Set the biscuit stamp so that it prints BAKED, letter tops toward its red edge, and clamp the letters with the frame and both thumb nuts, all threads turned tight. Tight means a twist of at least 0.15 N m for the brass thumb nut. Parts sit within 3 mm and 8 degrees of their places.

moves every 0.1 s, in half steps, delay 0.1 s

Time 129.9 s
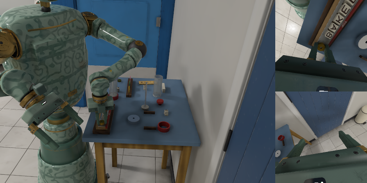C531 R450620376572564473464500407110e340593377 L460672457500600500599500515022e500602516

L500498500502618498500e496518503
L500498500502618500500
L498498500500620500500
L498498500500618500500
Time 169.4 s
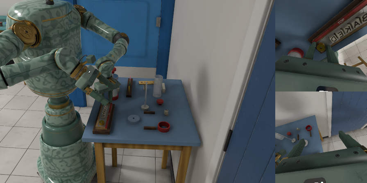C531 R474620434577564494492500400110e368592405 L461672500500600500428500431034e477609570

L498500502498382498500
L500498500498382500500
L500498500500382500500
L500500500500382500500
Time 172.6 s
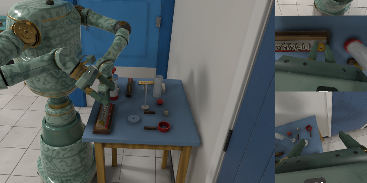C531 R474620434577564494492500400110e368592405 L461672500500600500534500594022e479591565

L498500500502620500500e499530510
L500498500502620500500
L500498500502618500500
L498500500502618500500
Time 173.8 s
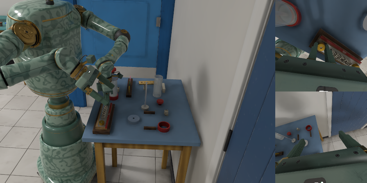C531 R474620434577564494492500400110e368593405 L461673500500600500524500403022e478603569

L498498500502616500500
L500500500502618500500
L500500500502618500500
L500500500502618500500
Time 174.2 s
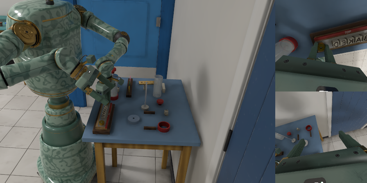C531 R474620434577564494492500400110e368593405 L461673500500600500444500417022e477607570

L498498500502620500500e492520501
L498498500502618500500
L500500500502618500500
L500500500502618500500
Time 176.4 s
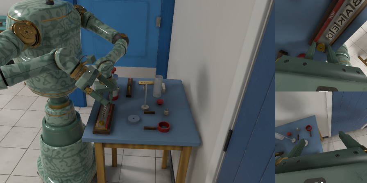C531 R474620434577564494492500400110e368592405 L461673500501600500409501458034e476609570

L500498502498380500500
L500500500500382500500
L498500500500382500500
L498500500498382500500e502490496
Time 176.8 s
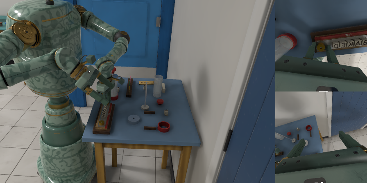C531 R474620434577564494492500400110e368592405 L461673500500600501472501404034e477606569

L500498500498382498500
L500498502500382500500
L500498502500382500500
L500500500498382500500
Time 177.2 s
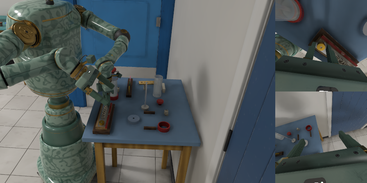C531 R474620434577564494492500400110e368592405 L461672500500600500554500416034e478603569

L500500500498382498500
L500498502500382500500
L500498502500382500500
L498500500498382500500
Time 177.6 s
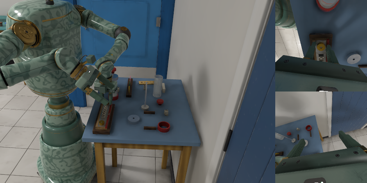C531 R474620434577564494492500400110e368592405 L461672500500600501599500484034e479599568

L500500500498382498500
L498498500498380500500
L500498500498382500500
L500500502500384500500
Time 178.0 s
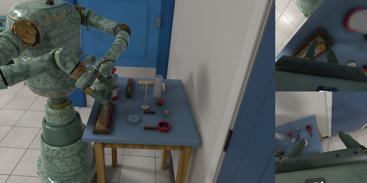C531 R474620434577564494492500400110e368592405 L461673500500600500570500571034e479594566

L500500502500382500500
L498500502498382500500
L500498500498382498500
L500498500498408500500
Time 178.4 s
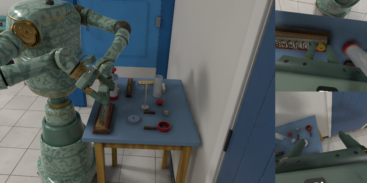C531 R474620434577564494492500400110e368592405 L461673500500600500494500600034e479589564

L500498500500450500500
L500500502500486500500
hold
hold
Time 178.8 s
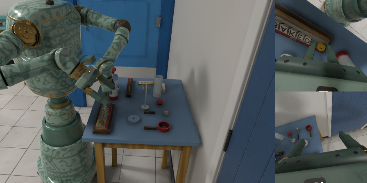C531 R474620434577564494492500400110e368592405 L461673500500600500472500596034e479588563

L498498500500500500466
hold
hold
hold
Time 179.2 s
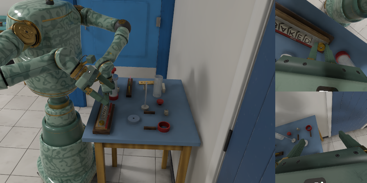C531 R474620434577564494492500400110e368592405 L461673500500600500472500596022e479588563

L500498500500526500500
L500500500500572500500
L500500500500606500500
L498500500502616500500
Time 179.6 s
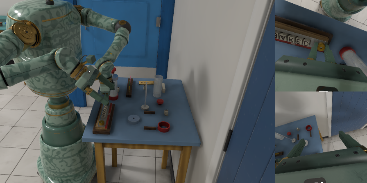C531 R474620434577564494492500400110e368592405 L461673500501600500505500600022e479589564

L498500500502616500500
L498500500502620500500
L500500500502618500500e497528508
L500500500504618500500
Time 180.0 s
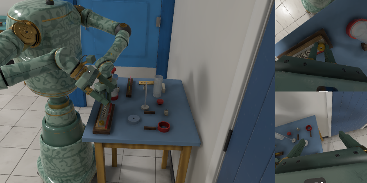C531 R474620434577564494492500400110e368592405 L461673500500600500583500555022e479595567

L500500500504620500500
L498500500502618500500
L498500500502616500500
L498500500502618500500
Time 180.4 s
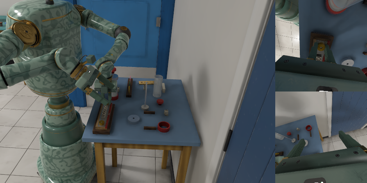C531 R474620434577564494492500400110e368592405 L461673500500600500599500484022e479599568

L500500500502618500500
L500498500502618502500
L500498500502618502500
L498500500502618500500
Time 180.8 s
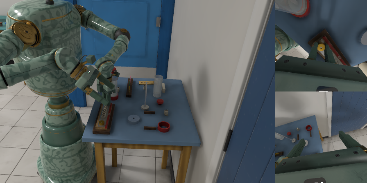C531 R474620434577564494492500400110e368592405 L461673500500600500553500415022e478602569

L498500500502618500500
L498500500502618500500
L500500500502618502500
L500500500502618502500
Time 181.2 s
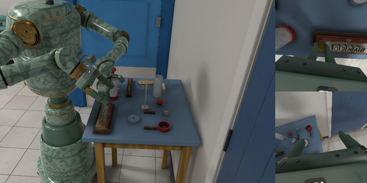C531 R474620434577564494492500400110e368592405 L461673500500600500462500408022e477606570

L500498500502618500500e494522503
L498498500502618500500
L498500500502618500500
L500498500502618500500
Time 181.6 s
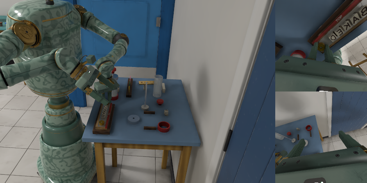C531 R474620434577564494492500400110e368593405 L461673500500600500410500457022e476610570

L500498500502618500500
L500500500502618500500
L500500500500592500500
L498498500500550500500
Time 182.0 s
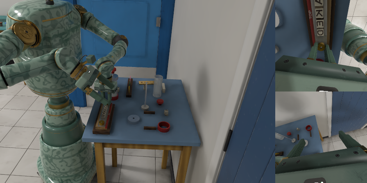C531 R474620434577564494492500400110e368592405 L461673500500600500407500537022e475612571

hold
hold
L500498500500498500512
hold
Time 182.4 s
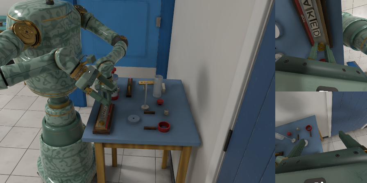C531 R474620434577564494492500400110e368592405 L461673500500600500413500549022e475613571

hold
hold
L498500500500492500500
L498500500500454500500
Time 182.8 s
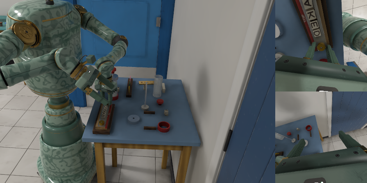C531 R474620434577564494492500400110e368592405 L461673500500600500412500547034e475613571

L500500500500410500500
L500498500498386500500
L500498500498380500500
L500500502498380498500
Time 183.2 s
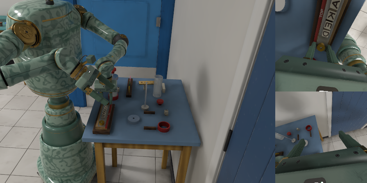C531 R474620434577564494492500400110e368592405 L461673500500600500401500487034e476611570

L500500502500380500500
L500498500498380500500
L500498500498380500500
L498500502500380498500
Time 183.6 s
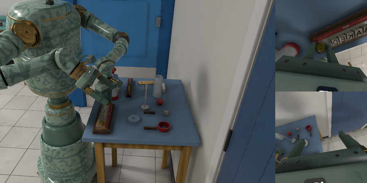C531 R474620434577564494492500400110e368592405 L461673500500600500445500417034e477608570

L498500502500380500500
L498498500498380500500
L502498500498380500500
L500500500500380500500
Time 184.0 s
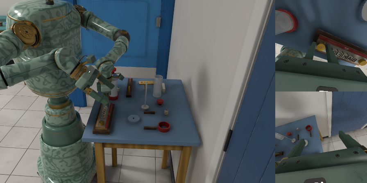C531 R474620434577564494492500400110e368592405 L461673500500600500528500404034e478604569

L500500502500382500500
L500498500498382498500e502488496
L500498502498380498500
L498500502498380500500
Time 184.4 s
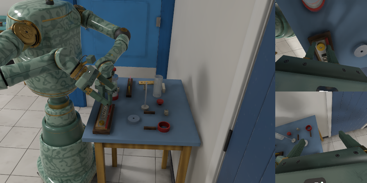C531 R474620434577564494492500400110e368592405 L461673500501600500590499457034e479601568

L498500500500380500500
L498500500500380500500
L500498500498380500500
L500498502498380500500
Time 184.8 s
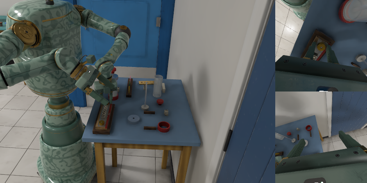C531 R474620434577564494492500400110e368593405 L461673500501600501592499540034e479597566

L500498500498388500500
L500500500500428500500
hold
L500498502500496500500
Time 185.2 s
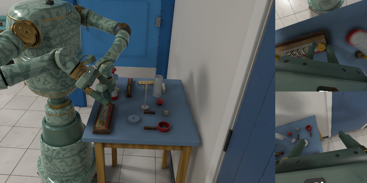C531 R474620434577564494492500400110e368593405 L461673500500600501549499587034e479593565

hold
hold
L498500500500500500466
hold
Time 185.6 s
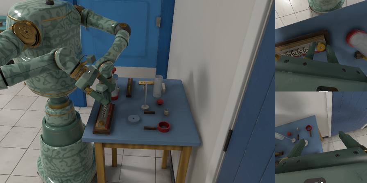C531 R474620434577564494492500400110e368593405 L461673500500600501549499587023e479593565

hold
hold
L500500500500508500500
L500500500500544500500
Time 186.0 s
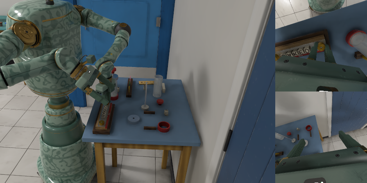C531 R474620434577564494492500400110e368593405 L461673500500600501549499587022e479593565

L500500500500586500500
L500500500500608500500
L500500500502610500500
L498500500502612500500
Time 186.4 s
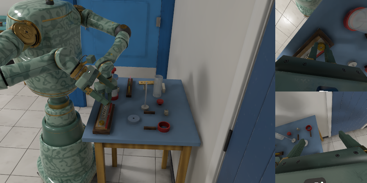C531 R474620434577564494492500400110e368593405 L461673500501600500590499544022e479596566

L498500500502612500500
L498500500502612500500
L500500500502614500500
L500500500502612500500
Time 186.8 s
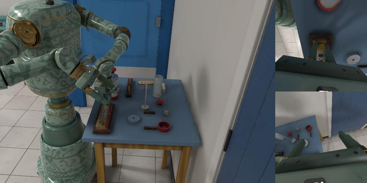C531 R474620434577564494492500400110e368592405 L461673500501600500594499466022e479599568

L500500500502614500500
L500500500502614500500
L500500500502612502500
L500500500502612502500
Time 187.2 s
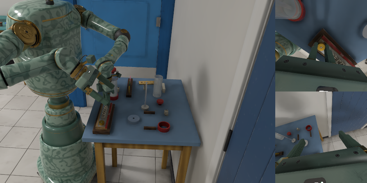C531 R474620434577564494492500400110e368592405 L461673500501600500540500408022e478603569

L498500500502612500500
L498500500502614500500
L498500500502612500500e492522503
L498500500502612500500
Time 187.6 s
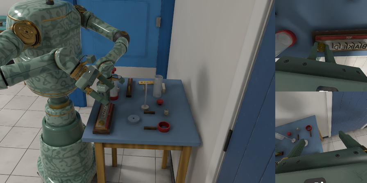C531 R474620434577564494492500400110e368592405 L461673500500600500462500408022e477606570

L498500498502606500500
L498500498500572500500
L498500498500530500500
hold
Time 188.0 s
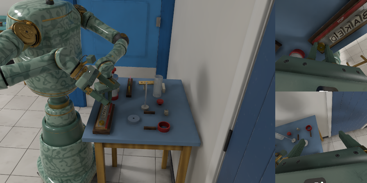C531 R474620434577564494492500400110e368592405 L461673500501600500417501445024e476609570

hold
L498500500500500500516
hold
L498500500
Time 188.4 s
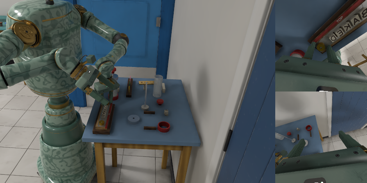C531 R474620434577564494492500400110e368592405 L461673500500600501416501446040e476609570

hold
L500494502
L500472502
L503446504498500498500
L511428511487500490500
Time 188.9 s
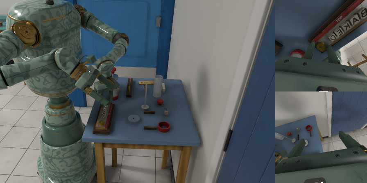C531 R474620434577564494492500400110e368592405 L461671500501600501416501446040e477608570

L521424523476500481500
L529432530469500472500
L533440530464500467500
L533448530460500465500
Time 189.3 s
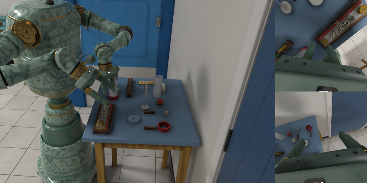C531 R474620434577564494492500400110e368592405 L465656504513598486416503445040e482600580

L534450532460500465500
L536452537460500465500
L537452541462500465500e490526597
L535456547471500472500
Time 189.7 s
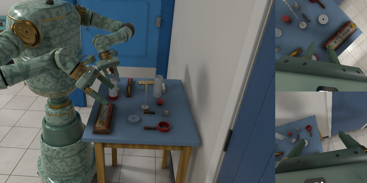C531 R474620434577564494492500400110e368592405 L472645511536584459418508444040e484601598

L533464546482500482500
L520478531
L509494511498500498500
hold
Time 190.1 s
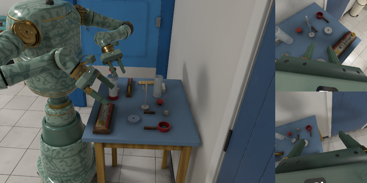C531 R474620434577564494492500400110e368592405 L479638519547571447419511443040e482602614

L500502500500500500500
hold
hold
hold
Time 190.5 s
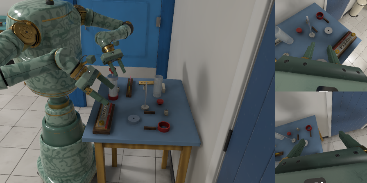C531 R474620434577564494492500400110e368592405 L479638519547571447419511443040e482602615

hold
hold
hold
hold
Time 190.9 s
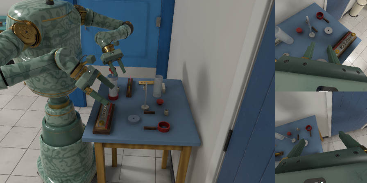C531 R474620434577564494492500400110e368592405 L479638519547571447419511443040e482602615

hold
hold
hold
hold
